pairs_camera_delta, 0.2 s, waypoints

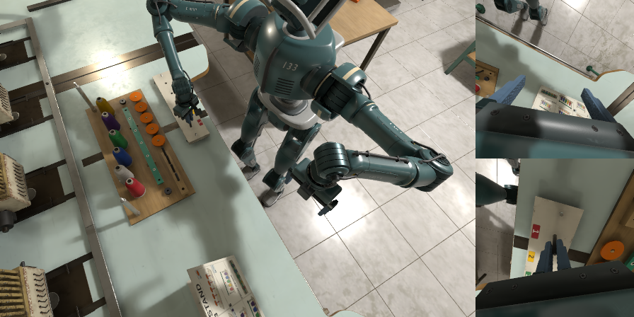R -216 -175 1192, -2 46 89, -54 74 -40, 9. L 182 100 721, -3 46 89, 68 66 -32, 110. Base. Camera 1068, 3 -46 -89

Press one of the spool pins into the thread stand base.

R: position x=-1 y=-1 z=-1 rotation rx=+0.4 ry=-0.4 rz=+0.2 grip=+12 | L: position x=+0 y=+0 z=+1 | base forward=+0 left=+0 turn_left=+0.0
